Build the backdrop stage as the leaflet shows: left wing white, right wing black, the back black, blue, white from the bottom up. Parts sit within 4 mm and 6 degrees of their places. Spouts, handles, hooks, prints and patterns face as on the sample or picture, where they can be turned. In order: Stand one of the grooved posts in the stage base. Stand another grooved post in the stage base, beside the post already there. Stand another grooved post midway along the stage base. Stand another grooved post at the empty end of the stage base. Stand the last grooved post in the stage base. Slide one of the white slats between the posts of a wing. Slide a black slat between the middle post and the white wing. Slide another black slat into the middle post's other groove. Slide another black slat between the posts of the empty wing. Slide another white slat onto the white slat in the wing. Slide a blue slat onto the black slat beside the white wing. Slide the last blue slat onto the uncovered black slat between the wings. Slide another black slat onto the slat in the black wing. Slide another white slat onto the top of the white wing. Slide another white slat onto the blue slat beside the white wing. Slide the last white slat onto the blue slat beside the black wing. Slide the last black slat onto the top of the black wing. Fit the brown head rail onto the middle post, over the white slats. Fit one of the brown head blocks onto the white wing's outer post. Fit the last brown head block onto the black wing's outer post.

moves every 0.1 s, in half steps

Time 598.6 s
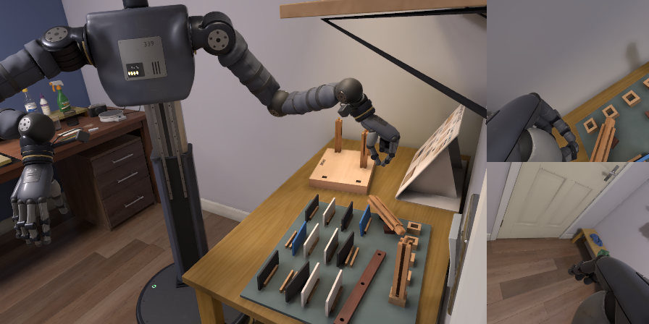C525 R384601411500600500512500401096t515488623i521606624m504606625r487607622l472604602e306543466 L590608472499600499415500552000t516461623i517445624m507457569r490460561l479460555e527581547

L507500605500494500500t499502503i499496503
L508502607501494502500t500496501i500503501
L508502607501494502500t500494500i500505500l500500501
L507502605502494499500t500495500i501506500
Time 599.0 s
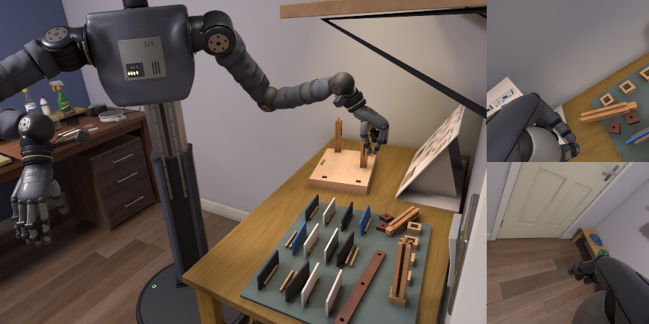C525 R384601411500600500512500401096t515488623i521606624m504606625r487607622l472604602e306543466 L592608495499600499412500548000t515459625i516446626m507456574r490460566l479461559e519580562

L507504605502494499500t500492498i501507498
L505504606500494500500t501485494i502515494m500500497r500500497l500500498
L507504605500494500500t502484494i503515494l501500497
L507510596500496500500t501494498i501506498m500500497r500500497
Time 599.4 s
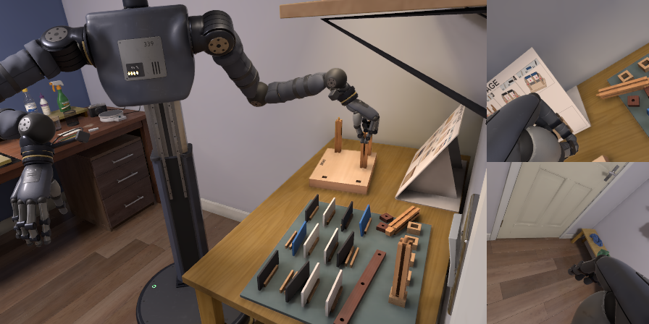C525 R384601411500600500512500401096t515488623i521606624m504606625r487607622l472604602e306543466 L593609518499600499411500545000t515457624i517448626m507456571r490460563l479461557e509577574

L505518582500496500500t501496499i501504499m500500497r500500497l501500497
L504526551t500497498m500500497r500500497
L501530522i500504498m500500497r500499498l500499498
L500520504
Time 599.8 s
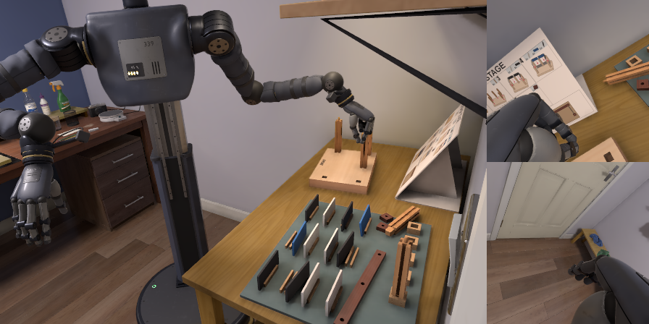C525 R384601411500600500512500401096t515488623i521606624m504606625r487607622l472604602e306543466 L594614527499600499410500543000t515458624i516447625m507456568r490459560l479460555e504576578

Li501503499
hold
Lm500500501
L501500497t500497499
L507498486t500504500i499497500m500500502r500500501l500500501
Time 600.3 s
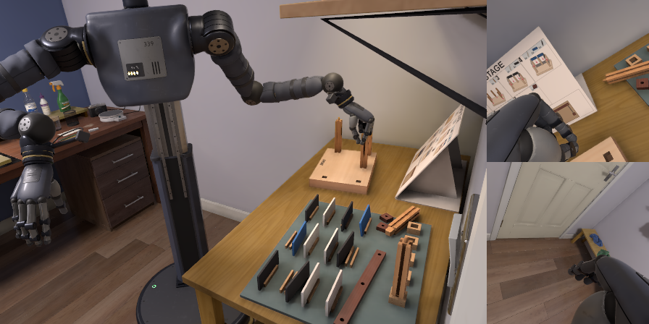C525 R384601411500600500512500401096t515488623i521606624m504606625r487607622l472604602e306543466 L594615527499600499410500543000t515458624i517447626m507456568r490459560l479460554e504577578

L514498474502502499500t500517501i498484501m500500504r500500503l501501502
L520506462504508498500t500525501i498478501m500500506r500500504l501502503
L526514452505514497500t500522500i499479500m500500502l500502503
L535522433506520495500m499500502l500500502
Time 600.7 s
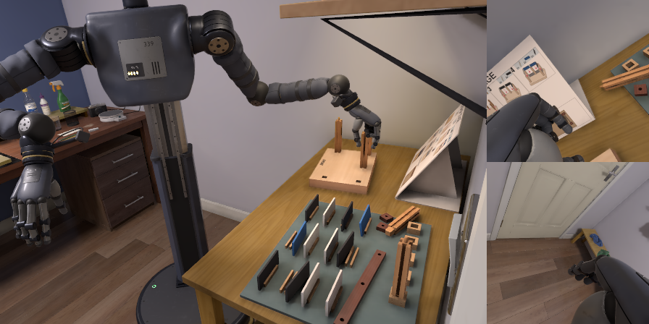C525 R384601411500600500512500401096t515488623i521606624m504606625r487607622l472604602e306543466 L598616520500600501412500548023t515480625i515427627m507456573r490459564l479462557e510577574

L543528418508522494500t500504499r500500502l500500501
L547532412508524494500l500499501
L549534411507524492500m500500501r500501501
L550536413506522493500i499501499
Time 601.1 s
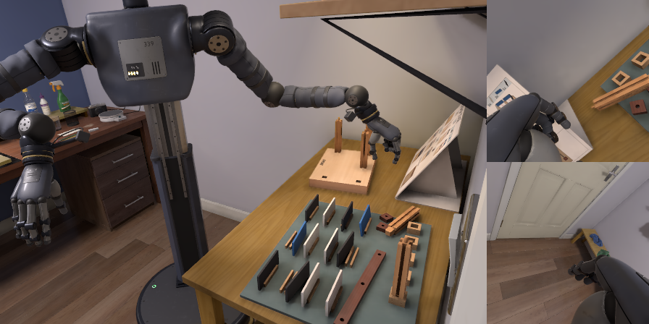C525 R384601411500600500512500401096t515488623i521606624m504606625r487607622l472604602e306543466 L608623501506600507422500563030t515484624i515422626m506456574r490459566l479461559e524576562

L551538415506522493500l500500501
L552546418506522493500
L551554425506522493500t500499501
L542562443505516496500
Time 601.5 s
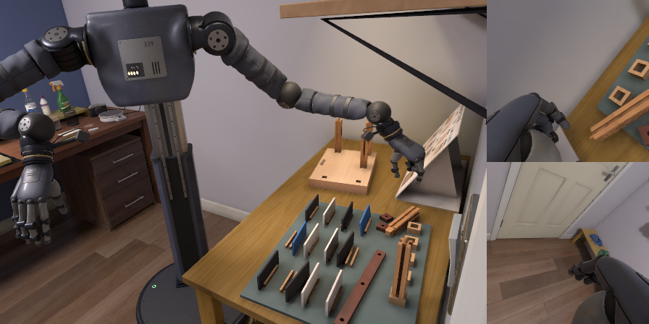C525 R384601411500600500512500401096t515488623i521606624m504606625r487607622l472604602e306543466 L620633484511599511434500575029t515484624i515423625m506457574r490460566l479461560e536574545

L528568460503510496500
L513560481
L502544495
L497524499
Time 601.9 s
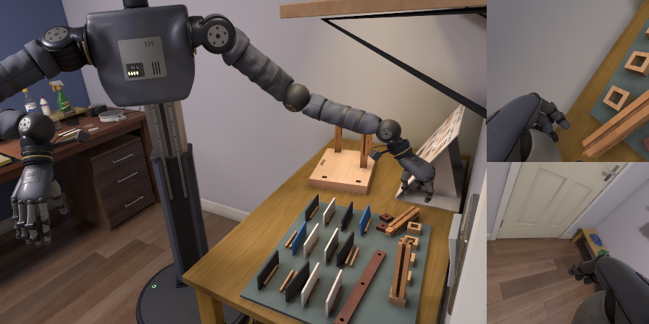C525 R384601411500600500512500401096t515488623i521606624m504606625r487607622l472604602e306543466 L624645479513598512437499578029t515483625i515423625m506457574r490460566l479461560e539573532

hold
hold
L498516501
L498532501
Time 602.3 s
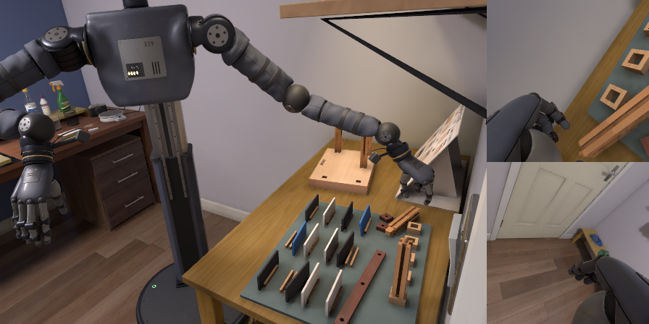C525 R384601411500600500512500401096t515488623i521606624m504606625r487607622l472604602e306543466 L624647479513598511437500578029t515483625i515423625m506457574r490460566l479461560e539574531

L500540500
L502538499
L500534500499500498500
L500526500
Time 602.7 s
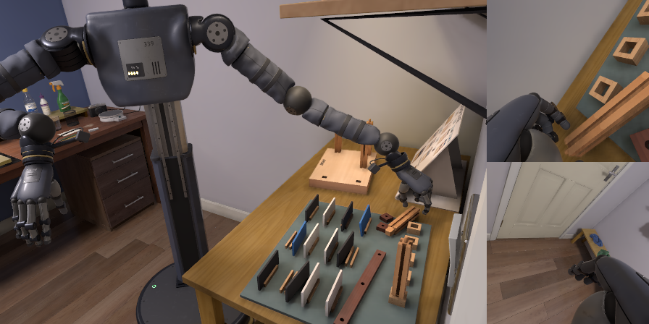C525 R384601411500600500512500401096t515488623i521606624m504606625r487607622l472604602e306543466 L624656478514598511437500578029t515483625i515423625m506457574r490460566l479461560e539573524

L500514500
L500504500
hold
hold
Lt500495499i500505500
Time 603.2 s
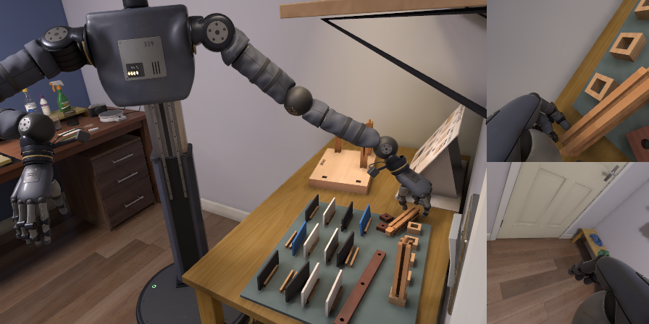C525 R384601411500600500512500401096t515488623i521606624m504606625r487607622l472604602e306543466 L624658478514598511437500578028t515483625i515423625m506457574r490460566l479461560e540573522

hold
Lt500495500
Lt500497500i500505500
Lt500497500
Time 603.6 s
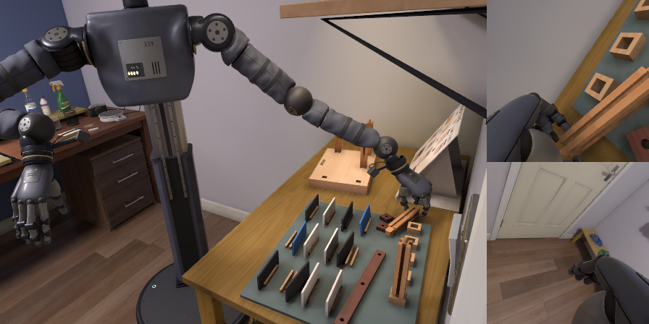C525 R384601411500600500512500401096t515488623i521606624m504606625r487607622l472604602e306543466 L624658478514598511437500578020t515477624i515428625m506457574r490460566l479461560e539573522

Lt500496500i500505500
Li500505500
Lt500497500i500505500
Lt500496500i500505500
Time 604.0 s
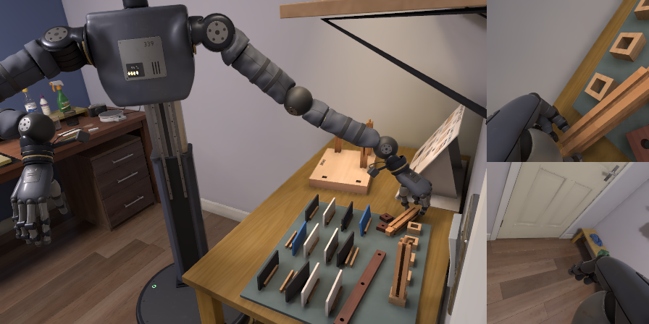C525 R384601411500600500512500401096t515488623i521606624m504606625r487607622l472604602e306543466 L624658478514598511437500578013t515474624i515434625m506457574r490460566l479461560e539573522

Lt500496500i500505500
Lt500496500i500505500
Lt500499499i500502499
Lt500496499i500504499m500500498r500500498l500500498
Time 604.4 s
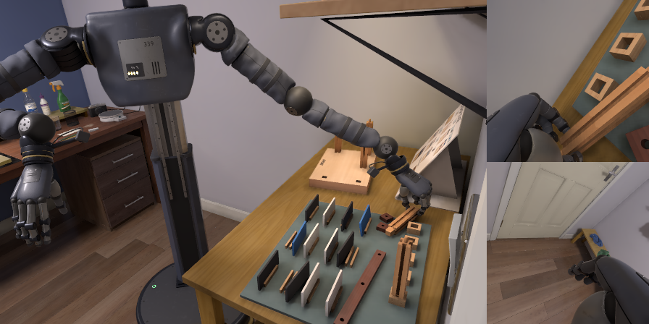C525 R384601411500600500512500401096t515488623i521606624m504606625r487607622l472604602e306543466 L624657478514598511437500578011t515472624i515436625m506457574r490460566l479461560e539573522

Lm500500497r500500497
Lt501494499i501505499l501500497
Lm500500497r500500498
Lm500500497r500499498l500499498
Lt500495499
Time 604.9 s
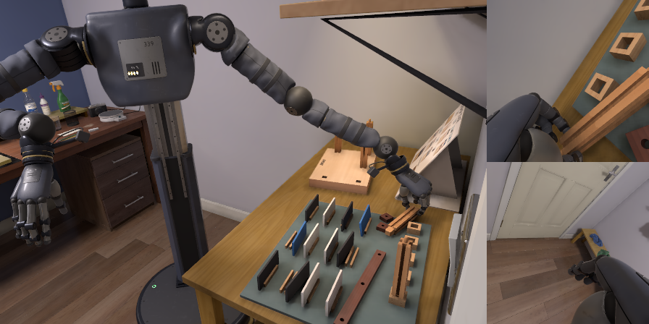C525 R384601411500600500512500401096t515488623i521606624m504606625r487607622l472604602e306543466 L624657478514598511437500578010t515472624i515437626m506456570r491459562l479460556e539573522

hold
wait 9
L497482499496500506500
L495464498493500510500
L496452497490500511500
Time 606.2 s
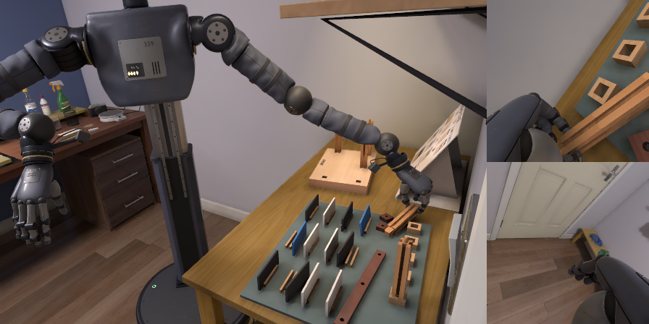C525 R384601411500600500512500401096t515488623i521606624m504606625r487607622l472604602e306543466 L623654478510599509437500578010t515472624i516437626m506456569r491459561l479460556e540573525

L494450496489500514500
L492446493489500514500
L489448490490500511500
L485452487
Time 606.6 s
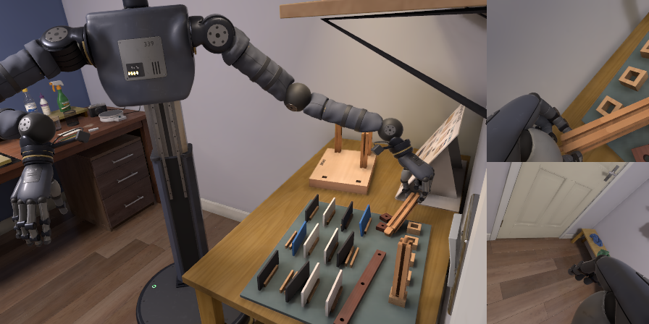C525 R384601411500600500512500401096t515488623i521606624m504606625r487607622l472604602e306543466 L621643476501600501437500578010t515472624i516437626m506456569r491459561l479460556e540572532

L480454485
L476456482
L475456481
L473460480
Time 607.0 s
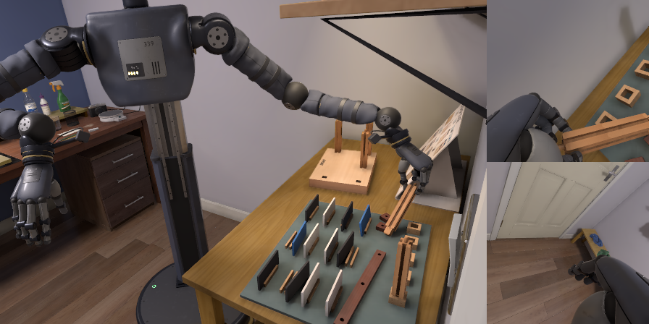C525 R384601411500600500512500401096t515488623i521606624m504606625r487607622l472604602e306543466 L616633473501600500437501578010t515472624i516437625m506456569r491459561l479460556e539573538

L471462476
L470466474
L468468473
L465470472
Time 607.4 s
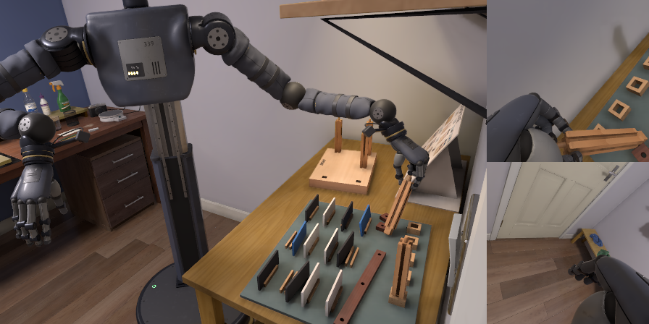C525 R384601411500600500512500401096t515488623i521606624m504606625r487607622l472604602e306543466 L610626467501600500437500578010t515472624i516437626m506456569r491459561l479460556e538573541

L464474470
L461480469
L461482469
L461484468
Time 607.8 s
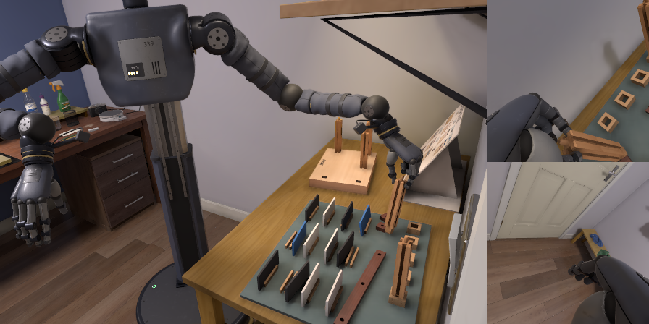C525 R384601411500600500512500401096t515488623i521606624m504606625r487607622l472604602e306543466 L601621461501600500437500578010t515472624i516437626m506456569r491459561l479460556e536575541

L461482468
L465468472
L472454478t501495499m500500499r499500499l500500499
L483450488
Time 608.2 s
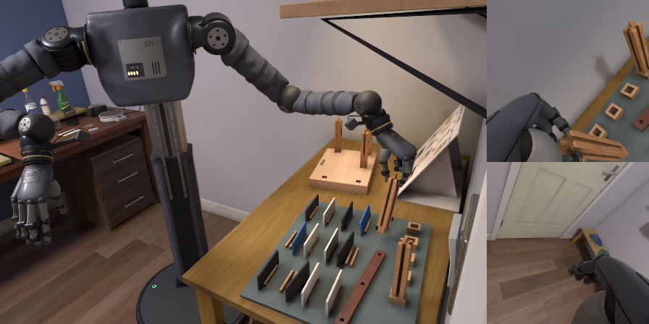C525 R384601411500600500512500401096t515488623i521606624m504606625r487607622l472604602e306543466 L594614455501600500437500578010t515472624i516437626m506456569r490459561l478460556e535576540

L493458494
L499476498
hold
hold
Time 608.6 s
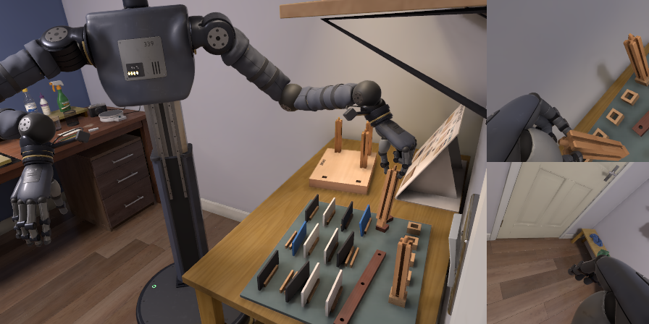C525 R384601411500600500512500401096t515488623i521606624m504606625r487607622l472604602e306543466 L593609454501600500437500578010t515472624i516437626m506456568r490459560l478460555e537574540

hold
Lt502490498i501509498
Lt502484495i502515495m500500499r500499499l501500499
Lt503480494i503520493m500500497r500499498l501499498
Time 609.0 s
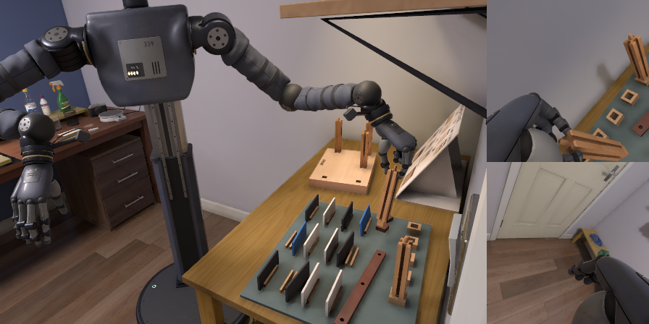C525 R384601411500600500512500401096t515488623i521606624m504606625r487607622l472604602e306543466 L593609454501600500437500578009t516471624i515437626m506456568r490459560l478460555e537574540

Lt502480494r500499497
Lm500500497l500499498
Lm500499498r500499498l500499498
L498496501m500499498r500499498
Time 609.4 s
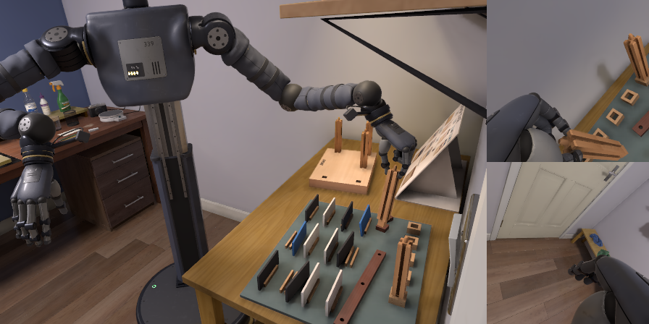C525 R384601411500600500512500401096t515488623i521606624m504606625r487607622l472604602e306543466 L593609454501600500437500578008t516470624i515438625m506456564r490458557l478459552e537574540

L500484509
L500472520
L501474539502496499500
L499480560504490498500
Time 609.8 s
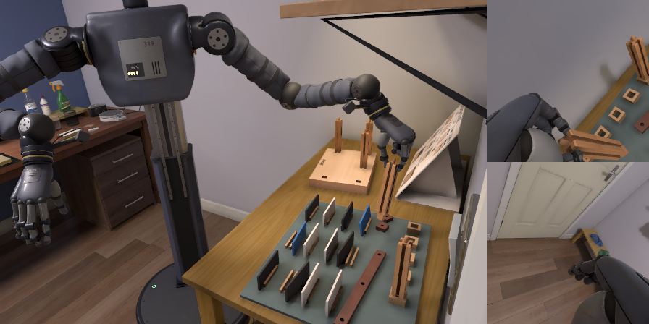C525 R384601411500600500512500401096t515488623i521606624m504606625r487607622l472604602e306543466 L593604458501600500436500577008t516470624i515438625m506455563r490457556l478458551e537574543

L500490580505486496500
L499496593506482493500
L500500599508482494500
L501500601508482494500
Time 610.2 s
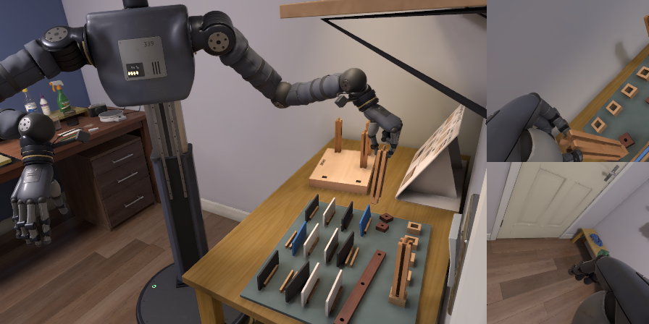C525 R384601411500600500512500401096t515488623i521606624m504606625r487607622l472604602e306543466 L593603478505600505427500569008t516470624i515438625m506455563r490457556l478458551e530575556

L501500601508482494500
L499500602508482494500
L499500602508484494500
L501502601506484495500
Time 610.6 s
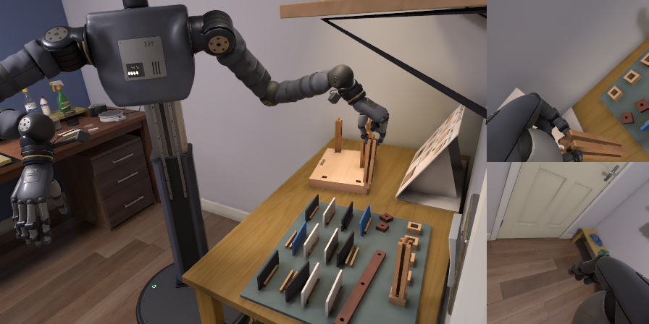C525 R384601411500600500512500401096t515488623i521606624m504606625r487607622l472604602e306543466 L594603500509599511419501558008t516470624i515438625m506455563r490457556l478458551e520576568

L501502601506484495500
L502506598506484495500
L500516586506486495500
L500526571505488496500
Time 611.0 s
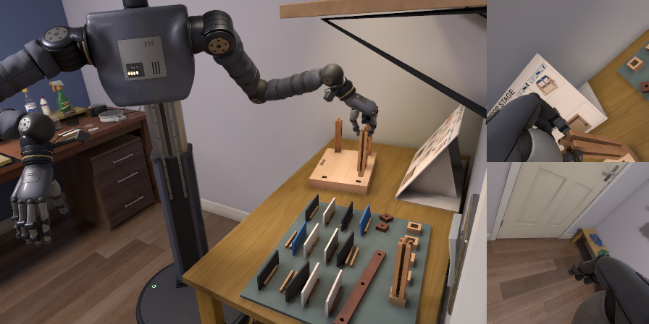C525 R384601411500600500512500401096t515488623i521606624m504606625r487607622l472604602e306543466 L594605521511598516413502549008t516470624i515438625m506455563r490457556l478458551e509575577

L501532544
L501532517502498499500t500481494
L501522502
hold
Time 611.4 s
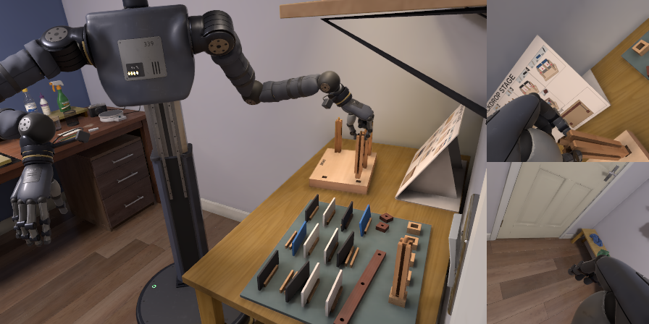C525 R384601411500600500512500401096t515488623i521606624m504606625r487607622l472604602e306543466 L594611527511598518411502546008t515470624i515438625m506455563r490457556l478458551e504576578

hold
hold
hold
hold
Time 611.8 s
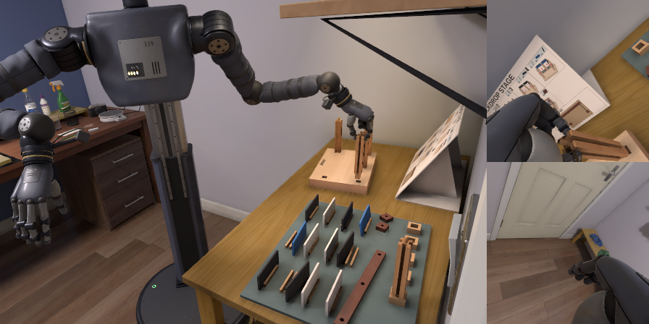C525 R384601411500600500512500401096t515488623i521606624m504606625r487607622l472604602e306543466 L594611527511598518411502546008t515470624i515438625m506455563r490457556l478458551e504576578

L501504497501496497500
L501510497502492495500
L501512497
L499512498
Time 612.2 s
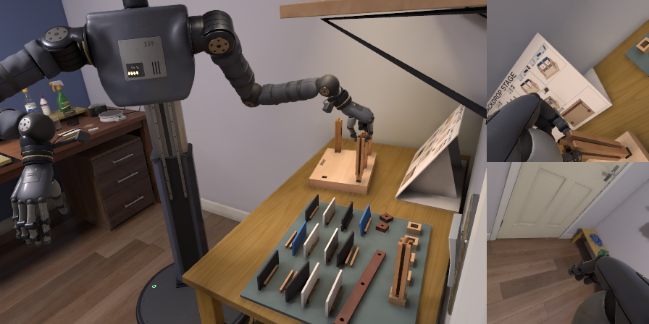C525 R384601411500600500512500401096t515488623i521606624m504606625r487607622l472604602e306543466 L595613527513597519410504543008t515470624i515438625m506455563r490457556l478458551e503578576

L498514501
L499514503
L500508500
hold
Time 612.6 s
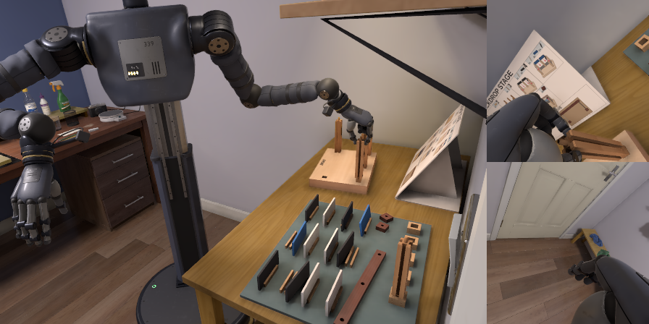C525 R384601411500600500512500401096t515488623i521606624m504606625r487607622l472604602e306543466 L594615527513597519410504543008t515470624i515438625m506455563r490457556l478458551e503579576

hold
Lt502481494
L501502502
L501508502495500503500
L502516504489500505500
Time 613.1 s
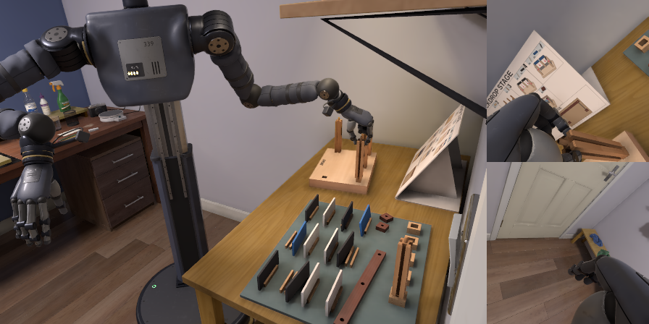C525 R384601411500600500512500401096t515488623i521606624m504606625r487607622l472604602e306543466 L594615526513598518410504543008t515470624i515438625m506455563r490457556l478458551e503579576

L502526504486500507500
L502536504485500509500
L501542506483500510500
L502542508483500510500
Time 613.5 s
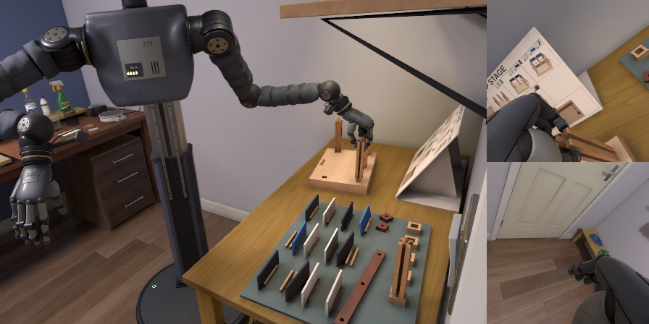C525 R384601411500600500512500401096t515488623i521606624m504606625r487607622l472604602e306543466 L595619526508599506410505543008t514469624i515438625m506455563r490457556l478458551e502579576

L499542507486500509500t504481494
L498544505493500508500
L498544505496500506500
L500540504
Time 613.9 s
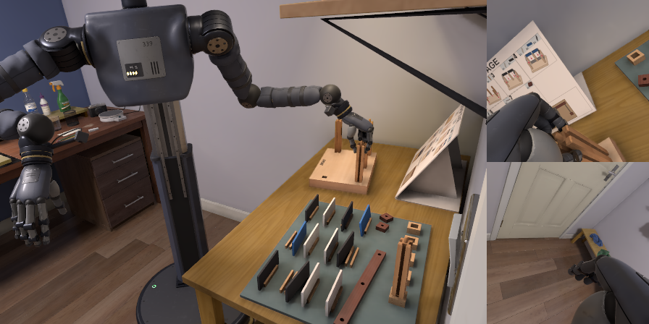C525 R384601411500600500512500401096t515488623i521606624m504606625r487607622l472604602e306543466 L595623526505600498410505543008t516469624i515438625m506455562r490457556l478458551e501579576

hold
hold
L499514503
L499506503
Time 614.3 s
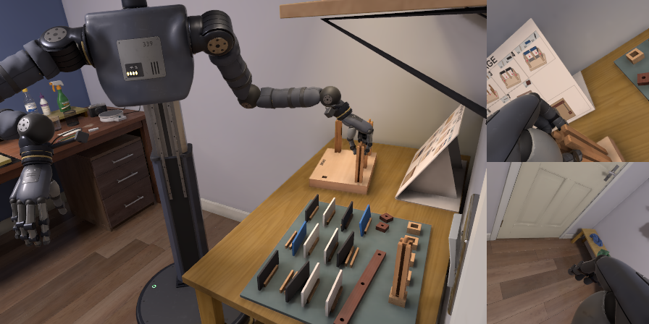C525 R384601411500600500512500401096t515488623i521606624m504606625r487607622l472604602e306543466 L595625527504600498410505543008t516469624i515438625m506455563r490457556l478458551e501579576

L499504503
hold
hold
L498504505
